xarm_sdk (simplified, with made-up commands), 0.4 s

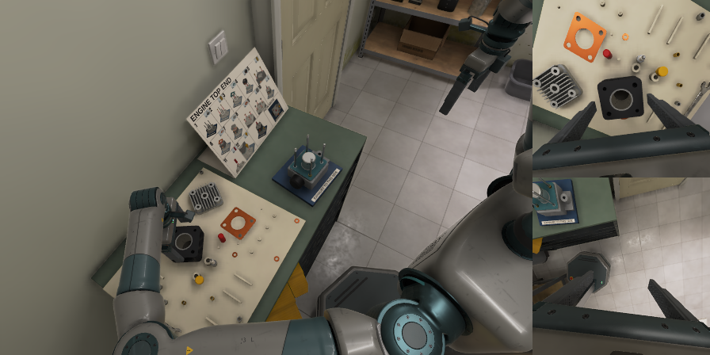R 353 -399 328, 0 0 -100, 0 -100 0, 128. L 622 472 99, 0 0 -100, -81 58 0, 118. Base. Camera 168 412 988, 44 -27 -86, -62 -78 -6
right.set_servo_cartesian([353.5, -399.4, 327.9, 180.0, 0.1, 0.0])
right.set_gripper_position(850)
left.set_servo_cartesian([622.1, 472.5, 99.2, -179.8, 0.0, -125.6])
left.set_gripper_position(787)
base.move(0.0, 0.0, 0.0)

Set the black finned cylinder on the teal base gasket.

right.set_servo_cartesian([353.6, -399.4, 327.9, 180.1, 0.2, 0.0])
left.set_servo_cartesian([621.7, 472.1, 64.1, -179.9, -0.1, -126.9])
base.move(0.1, 0.2, 0.0)
